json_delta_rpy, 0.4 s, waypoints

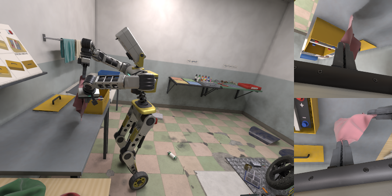R 453 58 1164, 12 9 -99, 0 100 9, 2. L 444 179 1035, 6 -64 -76, 100 6 2, 2. Base. Camera 492 1041 1400, -45 -82 -35, -89 44 13

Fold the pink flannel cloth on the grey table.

{"right": {"position": {"x": -14.2, "y": 1.9, "z": -9.8}, "rotation": {"roll": -0.3, "pitch": 1.4, "yaw": -5.1}, "grip": 0.04}, "left": {"position": {"x": 5.5, "y": 37.9, "z": 29.3}, "rotation": {"roll": 12.7, "pitch": 1.3, "yaw": -5.4}, "grip": 0.05}, "base": {"forward": 0.1, "left": 0.0, "turn_left": 0.0}}
